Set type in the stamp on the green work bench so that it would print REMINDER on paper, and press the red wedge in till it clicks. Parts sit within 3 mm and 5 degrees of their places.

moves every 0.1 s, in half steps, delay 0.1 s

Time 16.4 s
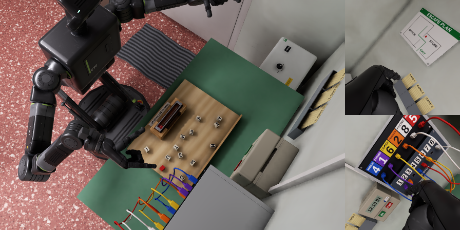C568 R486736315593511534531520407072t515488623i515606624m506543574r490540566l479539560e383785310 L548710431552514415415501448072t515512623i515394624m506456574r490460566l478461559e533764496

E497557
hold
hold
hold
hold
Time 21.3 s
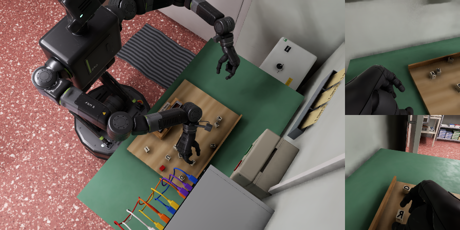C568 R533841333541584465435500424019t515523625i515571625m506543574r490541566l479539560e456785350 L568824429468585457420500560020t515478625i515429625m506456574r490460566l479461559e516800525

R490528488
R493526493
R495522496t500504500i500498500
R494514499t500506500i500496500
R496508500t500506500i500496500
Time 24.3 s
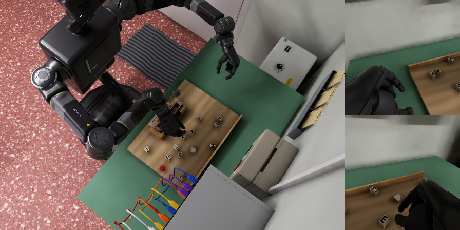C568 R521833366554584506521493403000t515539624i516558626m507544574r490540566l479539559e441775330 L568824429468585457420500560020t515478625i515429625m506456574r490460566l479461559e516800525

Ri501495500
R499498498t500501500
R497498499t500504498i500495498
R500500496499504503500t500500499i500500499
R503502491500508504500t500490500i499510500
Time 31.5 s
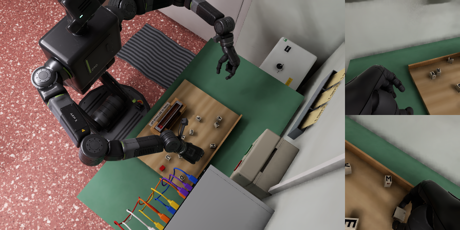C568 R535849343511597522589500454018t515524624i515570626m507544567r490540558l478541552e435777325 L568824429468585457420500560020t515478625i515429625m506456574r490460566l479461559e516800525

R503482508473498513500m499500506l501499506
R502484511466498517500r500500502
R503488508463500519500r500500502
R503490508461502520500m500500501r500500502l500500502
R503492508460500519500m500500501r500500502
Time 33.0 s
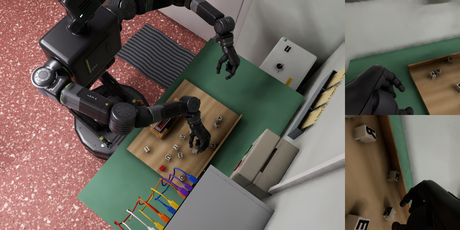C568 R537844346470576443589500454019t515523624i516571626m506544574r490540566l479539560e460777356 L568824429468585457420500560020t515478625i515429625m506456574r490460566l479461559e516799525

R498500504479500511500
R497500502485500507500e504524524
R497498499
hold
hold
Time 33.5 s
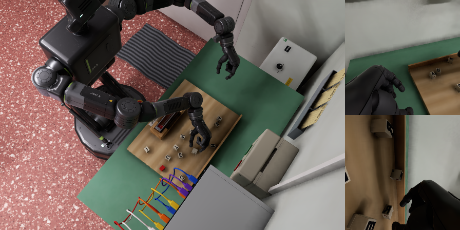C568 R537844346464563431589501454019t515523624i516571626m506544574r490540566l479539560e463785363 L568824429468585457420500560020t515478625i515429625m506456574r490460566l479461559e517800525

hold
R498502501500498500500
R497508502
R497516502499496498500e498522501
R497522502e495530503
R498522501e494530506
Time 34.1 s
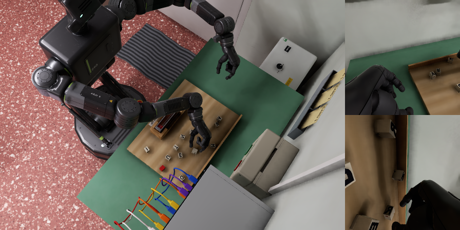C568 R537845347465563431589500455019t515523624i516571626m506544574r490540566l479539560e462786363 L568824429468585457420500560020t515478625i515429625m506456574r490460566l479461559e517800525

R498518501t500502500i499497500e497524509
R498514501t500505500i499495500e498520508
R497508499i500494500e496518505
Rt500504500i500494500e498514504
Rt500504500i500494500
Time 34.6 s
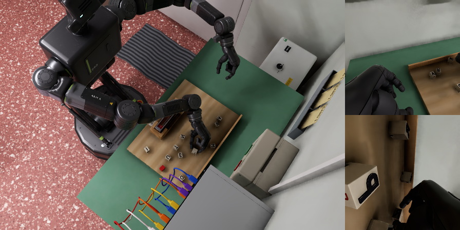C568 R537850347466563430590500456012t515527624i515566626m506544574r490540566l479539560e461792364 L568824429468585457420500560020t515478625i515429625m506456574r490460566l479461559e517800525

Rt500504500i500494500
Rt500501500i500497499
Rt500505499i501493498m500500499r500500499l500500499
Rt501509497i502490496m500500497r500500497l501500497
Rt501512496i502489496
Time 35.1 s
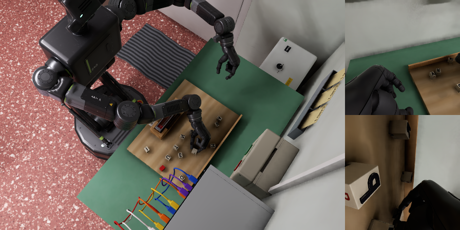C568 R537850347466563430590500456009t515529625i515562626m506544574r490540565l478539559e461793364 L568824429468585457420500560020t515478625i515429625m506456574r490460566l479461559e517800525

R496496500m500500497r500500497l501500497
R495484503502500499500t501513497i501489497m500500497r500500497
R494472506505500497500t501512497m500500497r500500497l500500498
R488460515515502490500m500500497r500500497l500500498
R480458525526504485500
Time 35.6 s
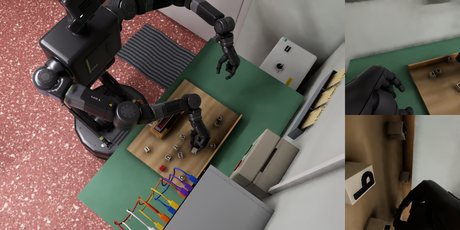C568 R537848347466564431590500456008t515530624i515562625m506544569r490540561l479539555e461791362 L568824429468585457420500560020t515478625i515429625m506456574r490460566l479461559e517800525

R475460531533504481500m500500497r500501497l500501498e476484441
R472466535535504480500
R473470536535504477500m500500497l500501498
R473472536535504477500e470490450
R473474536535504477500m500501498r500501499l500501499
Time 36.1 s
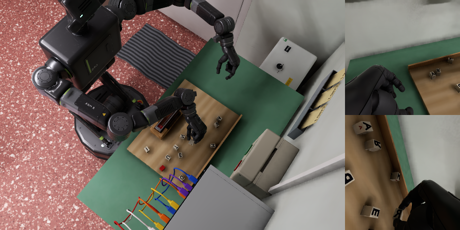C568 R532840356478585453588497453008t515530624i515562625m506544565r490541557l478541552e454787346 L568824429468585457420500560020t515478625i515429625m506456574r490460566l479461559e517800525

R471476536534504478500
R472478537535504477500
R471478536535504477500r499502499
R473478536534504476500
R472480537534502476500
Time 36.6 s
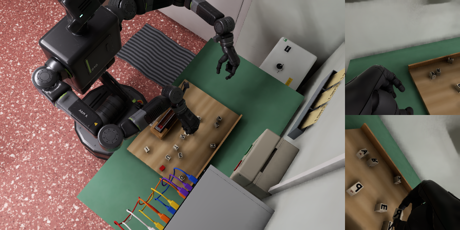C568 R526835366494598479586494449009t515530624i515562625m506545563r490542556l478542551e445789336 L568824429468585457420500560020t515478625i515429625m506456574r490460566l479461559e516800525

R472482537534502476500
R471482536534502476500
R469482537534502476500
R469482537534502476500
R470482538533502474500e459542484
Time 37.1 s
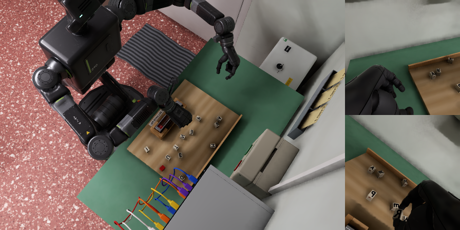C568 R521832375512599504584492446009t515530624i515562625m506545563r490543556l478542551e438794330 L568824429468585457420500560020t515478625i515429625m506456574r490460566l479461559e516800525

R472484537533502474500
R472484537533500474500
R472484537531500475500
R470486538531500475500
R473488539530500473500
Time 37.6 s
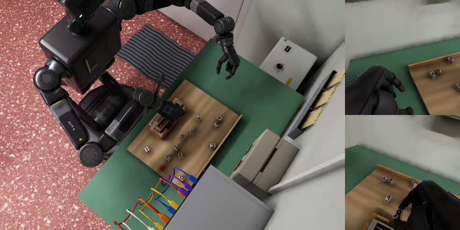C568 R516828385533590529581489443009t515530624i515562625m506545563r490543556l478542551e428803327 L568824429468585457420500560020t515478625i515429625m506456574r490460566l479461559e516800525

R478500533525500479500
R489512526516500485500
R498520518509500492500
R500522512
R502514506
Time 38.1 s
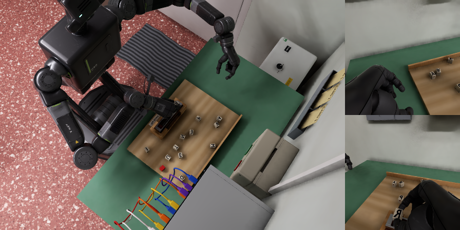C568 R513828393546577544579487440009t515530624i515562625m506545563r490543556l478542551e420813328 L568824429468585457420500560020t515478625i515429625m506456574r490460566l479461559e516800525

hold
hold
hold
R496500498e502494496
R498504497502502499500e506482491
R499506498e512466485
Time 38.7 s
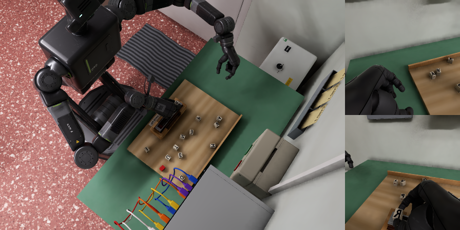C568 R513830394546577544579487440009t515530624i515562625m506545563r490543556l478542551e420814328 L568824429468585457420500560020t515478625i515429625m506456574r490460566l479461559e517800525

R500506500e515456483
R497504499501500502500e512466490
R497502499503500505500
R497500499505500508500
R499500498507500510500
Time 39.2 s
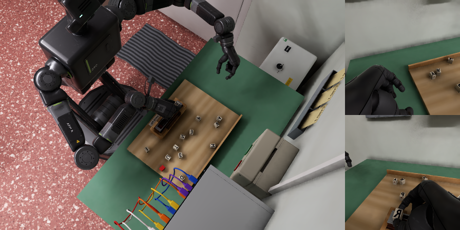C568 R513832394545577545579489439009t515530624i515562625m506545563r490543556l478542551e422807325 L568824429468585457420500560020t515478625i515429625m506456574r490460566l479461559e517800525

R501502497508500512500
R503504498510500512500t503512497
R503506501
R501504502
R498504501
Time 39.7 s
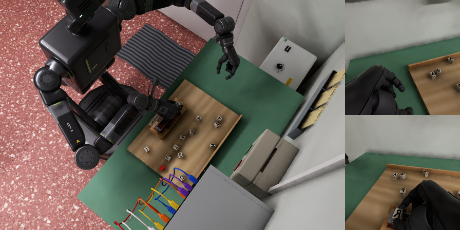C568 R514833394539577550579500439009t516530624i515562626m506545563r490543556l478542551e424806325 L568824429468585457420500560020t515478625i515429625m506456574r490460566l479461559e517800525

hold
hold
Rt500512497
hold
hold
